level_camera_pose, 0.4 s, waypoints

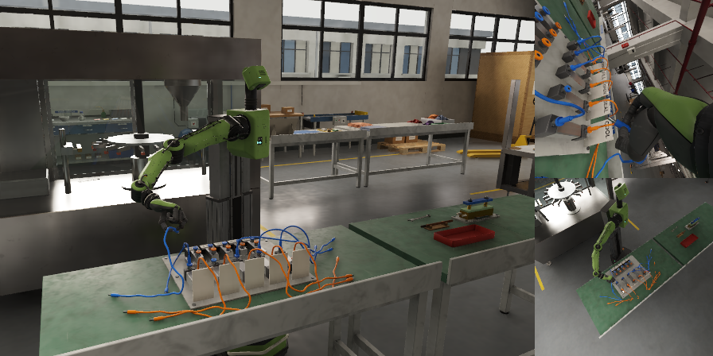R -327 569 1460, 26 76 -60, 94 -33 -1, 0, tips 18 35 106, 19 56 108, 7 45 62, -10 43 55. Base. Camera 1629, 0 24 97, 100 -1 0
R418642615526576440594467499000t500500500i500500500m500500500r500500500 B500500500

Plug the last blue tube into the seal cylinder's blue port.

R430650629544568442590472535000t501512494i503487490
